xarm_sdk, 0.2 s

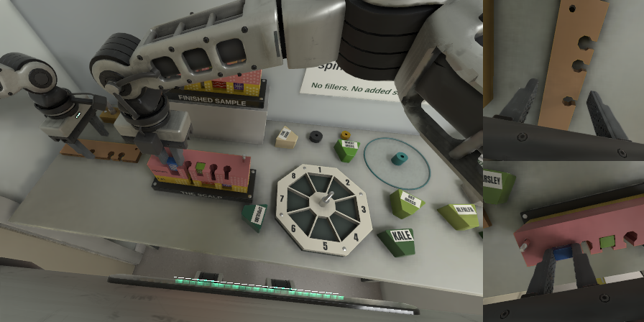R 338 174 116, 0 0 -100, -5 -100 0, 24. L 417 425 39, 0 0 -100, -100 4 0, 67. Base. Head 5 57. Camera 110 6 481, 54 5 -84, 9 -100 0
right.set_servo_cartesian([338.2, 173.6, 115.8, -179.9, -0.1, -2.8])
right.set_gripper_position(183)
left.set_servo_cartesian([417.2, 425.0, 39.1, -179.7, 0.0, -92.3])
left.set_gripper_position(516)
base.move(0.0, 0.0, 0.0)
head.move(5.0, 57.1)

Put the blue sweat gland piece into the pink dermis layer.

right.set_servo_cartesian([338.3, 173.6, 112.1, -179.9, -0.1, -2.8])
right.set_gripper_position(6)
